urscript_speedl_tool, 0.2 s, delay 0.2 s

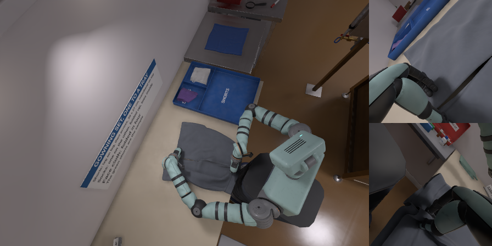R 201 1199 163, 0 100 0, -37 0 -93, 0, tips 12 27 105, 18 40 105, 3 40 106. L -149 1200 272, 0 100 1, -24 1 -97, 47, tips 12 9 104, 18 -51 105, 3 -51 105. Base. Camera 1213, -9 92 39, 100 10 0

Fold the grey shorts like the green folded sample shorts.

speedl(in_tool([0.000, 0.000, 0.000, 0.00, 0.00, 0.00]), a=5) # right
rq_move(255) # right
set_thumb([0.000, 0.000, 0.000]) # right
set_index([0.000, 0.000, 0.000]) # right
set_middle([0.000, 0.000, 0.000]) # right
speedl(in_tool([0.000, 0.000, 0.000, 0.00, 0.00, 0.00]), a=5) # left
rq_move(126) # left
set_thumb([0.000, 0.000, 0.000]) # left
set_index([0.000, 0.012, 0.000]) # left
set_middle([0.000, 0.017, 0.000]) # left
set_base([0.000, 0.000, 0.00])
